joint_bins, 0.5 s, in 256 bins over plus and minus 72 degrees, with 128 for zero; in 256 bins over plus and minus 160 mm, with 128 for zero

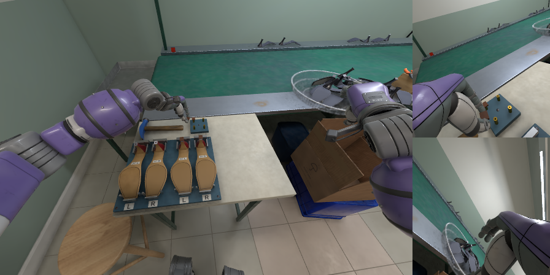R joints 49 43 -8 126 -1 -69 22, 586 -344 253, 55 -44 -71, 81 7 58, 68, tips 15 5 124, 23 88 125, 6 88 125, -10 41 66. L joints 82 47 -54 96 48 -56 51, 622 176 103, 4 -30 -95, -100 -4 -3, 5, tips 15 -32 125, 16 -59 126, 7 -44 69, -10 -41 61. Torso joints 335. Base. Head 10 50. Camera 187 13 510, 63 11 -77, 17 -98 0

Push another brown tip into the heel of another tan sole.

128 128 128 128 128 128 128 181 128 128 128 128 128 128 128 128 128 128 128 128 129 140 127 127 163 137 73 0 128 128 128 128 128 128 128 128 128 128 128 128 128 128 128 128 128 128
